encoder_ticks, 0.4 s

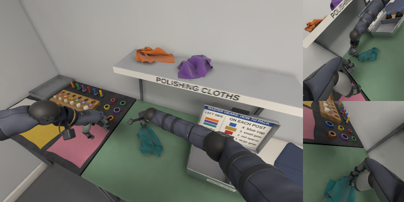R joints 56 3 -79 53 33 -46 41, 641 52 46, 0 0 -100, 93 36 0, 1, tips 15 34 126, 23 49 125, 8 51 127, -11 43 56, -22 42 51. L joints 80 73 -92 124 75 -45 9, 455 224 242, 0 -1 -100, -71 70 -1, 46, tips 15 -16 124, 23 -77 126, 6 -78 125, -10 -40 66, -22 -40 59. Torso joints 805. Head 0 43. Camera 133 0 722, 73 0 -68, 0 -100 0
2684,2077,1154,2646,2424,1521,2520,1,15,34,126,23,49,125,8,51,127,-11,43,56,-22,42,51,2953,2879,1003,3453,2905,1537,2153,46,15,-16,124,23,-77,126,6,-78,125,-10,-40,66,-22,-40,59,805,2048,2537

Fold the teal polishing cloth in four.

2710,2013,1131,2484,2502,1603,2448,0,19,68,111,19,34,119,4,34,117,-11,43,56,-21,41,51,2953,2879,1003,3453,2905,1538,2153,46,15,-16,124,23,-77,125,6,-77,125,-10,-40,65,-21,-39,59,805,2048,2537
